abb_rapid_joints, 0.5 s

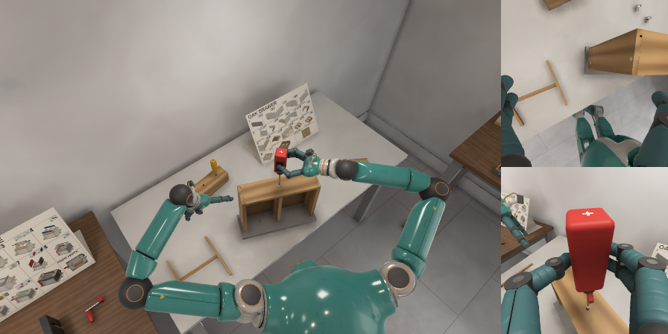R joints 114 69 -71 117 -103 25 -57, 506 47 458, 47 84 -27, 88 -47 6, 34, tips 0 -22 142, 12 30 148, -12 30 148. L joints 102 110 -65 116 -61 77 -48, 419 336 337, 29 -28 -91, 10 -94 32, 126, tips 0 92 134, 12 -90 136, -12 -90 136. Torso joints 449. Base. Camera -203 241 1403, 60 -6 -80, -13 -99 -2
T_ROB_R: MoveAbsJ [114.4,68.7,-70.7,116.8,-103.0,24.7,-57.1], vmax, fine, tool0;
T_ROB_R: g_MoveTo 34.4;
T_ROB_R: Set_thumb [0.0,-21.5,142.0];
T_ROB_R: Set_index [11.5,29.9,147.7];
T_ROB_R: Set_middle [-11.5,30.1,147.5];
T_ROB_L: MoveAbsJ [102.4,110.0,-64.6,116.0,-61.0,77.5,-47.9], vmax, fine, tool0;
T_ROB_L: g_MoveTo 126.1;
T_ROB_L: Set_thumb [0.0,91.6,134.3];
T_ROB_L: Set_index [11.5,-90.4,135.9];
T_ROB_L: Set_middle [-11.5,-90.5,135.9];
Set_torso [448.6];
Set_base [0.0,0.0,0.0];

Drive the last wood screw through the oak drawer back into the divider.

T_ROB_R: MoveAbsJ [113.5,68.2,-71.3,117.0,-104.0,25.2,-56.1], vmax, fine, tool0;
T_ROB_R: g_MoveTo 19.7;
T_ROB_R: Set_thumb [0.0,15.8,121.7];
T_ROB_R: Set_index [11.5,-10.8,129.7];
T_ROB_R: Set_middle [-11.5,-10.6,129.6];
T_ROB_L: MoveAbsJ [102.7,109.9,-64.3,115.7,-60.9,77.8,-47.9], vmax, fine, tool0;
T_ROB_L: Set_thumb [0.0,91.3,134.6];
T_ROB_L: Set_index [11.5,-90.0,135.9];
T_ROB_L: Set_middle [-11.5,-89.9,135.9];
Set_torso [447.3];
Set_base [0.4,-0.1,0.0];
